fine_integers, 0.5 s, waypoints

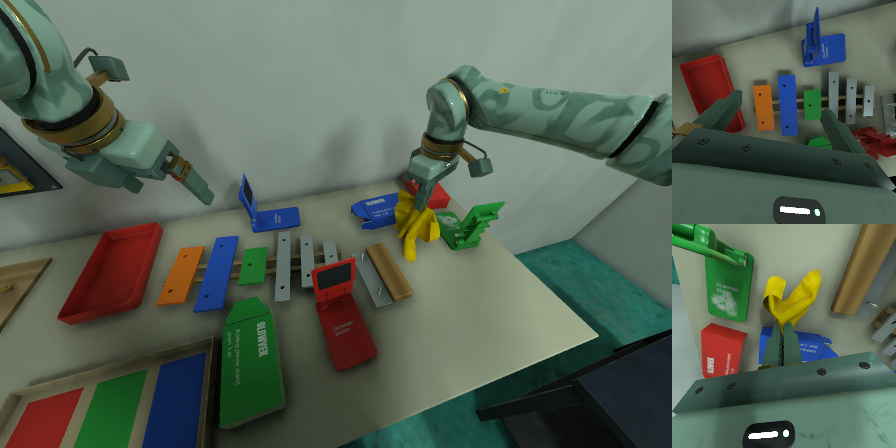R 595 -184 919, -1 -1 -100, -67 75 0, 3. L 493 265 1027, 37 3 -93, -13 -99 -8, 110. Base. Camera 210 1 1238, 71 1 -71, 1 -100 0
59493,-18410,91853,11175,-29259,82,311,49265,26542,102734,-30224,2292,-5838,11000,0,0,0

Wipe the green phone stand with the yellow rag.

62499,-18980,89653,7302,-30579,108,559,49185,26585,102663,-30233,2295,-5834,11000,2,-21,0
